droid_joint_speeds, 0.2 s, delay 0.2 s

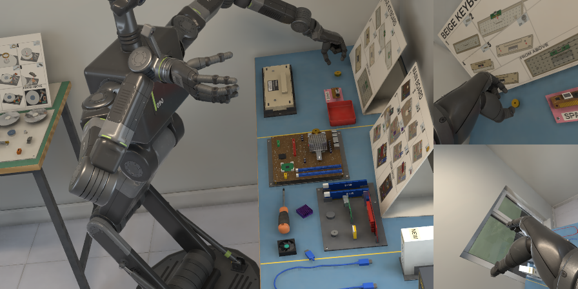R joints 93 62 -43 130 -140 89 -32, 455 -265 652, 87 49 1, 49 -87 -5, 96, tips 15 -12 123, 21 106 124, 4 106 125, -13 107 122, -28 104 102. L joints 44 92 -80 72 78 -20 36, 346 730 79, 4 2 -100, -79 -62 -5, 22, tips 15 -21 124, 15 -73 125, 6 -44 74, -10 -40 66, -22 -39 59. Torso joints 355. Base. Camera 1125 -1438 1435, -43 68 -59, 89 43 -16

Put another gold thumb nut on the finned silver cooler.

[0.00, 0.01, 0.00, 0.00, 0.00, -0.01, 0.00, 0.00, 0.000, 0.000, 0.000, 0.000, 0.000, 0.000, 0.000, 0.000, 0.000, 0.000, 0.000, 0.000, 0.000, 0.000, 0.000, -0.04, -0.07, -0.02, -0.09, 0.07, 0.06, -0.06, 0.77, 0.000, 0.000, 0.000, 0.000, 0.000, 0.000, 0.000, 0.000, 0.000, 0.000, 0.000, 0.000, 0.000, 0.000, 0.000, 0.000, 0.000, 0.000, 0.00]
